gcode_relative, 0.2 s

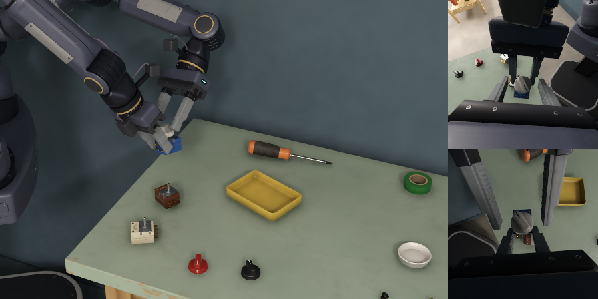R 452 -228 967, 47 9 -88, 55 -81 21, 34. L 469 -206 1007, -52 -54 -67, -55 80 -22, 58. Camera 299 -1558 1822, 18 82 -54, 98 -21 1

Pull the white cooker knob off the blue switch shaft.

T1 G91 G1 X0.0 Y0.0 Z0.0 A0.0 B0.0 C0.0 S24.8
T2 G91 G1 X-2.1 Y-4.0 Z-7.9
